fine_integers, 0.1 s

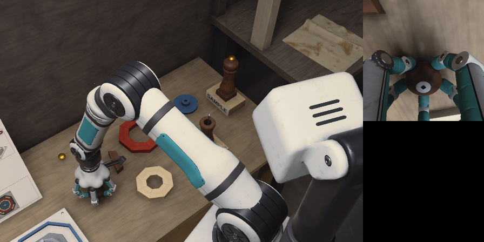R 579 -11 28, 0 0 -100, -12 99 0, 48, tips 0 -32 146, 30 -10 146, 19 26 146, -19 26 145, -31 -10 146. Base. Camera -62 455 1311, 36 -52 -77, -80 -59 3
57884,-1082,2793,1921,-31335,2,4798,0,-3207,14611,3035,-999,14569,1885,2573,14550,-1852,2610,14550,-3074,-998,14616,0,0,0

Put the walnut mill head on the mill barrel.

57894,-1074,2999,1922,-31340,10,3342,0,-1377,13807,749,-278,13374,356,525,13308,-446,558,13303,-589,-196,13320,2,1,1
